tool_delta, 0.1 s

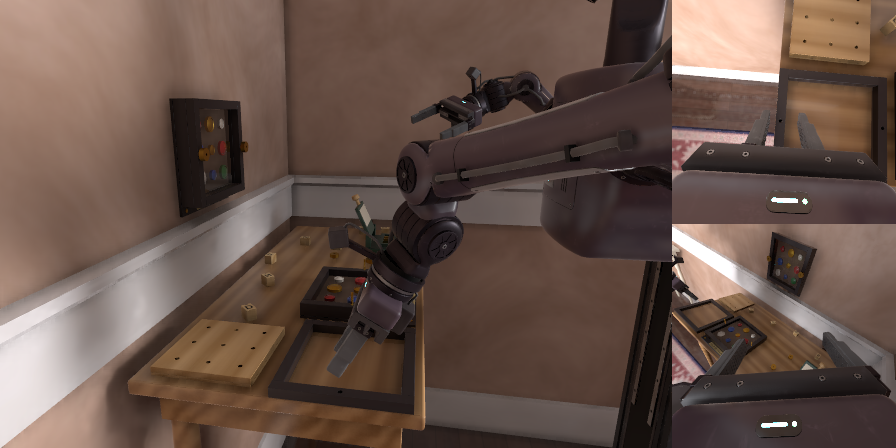R 236 32 1127, -87 36 -34, -45 -31 83, 110. L 6 315 524, -49 87 9, 19 0 98, 39. Base. Camera 383, 0 25 97, 100 0 0

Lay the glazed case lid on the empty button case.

R499501501 L488495522500500500500 B500500500
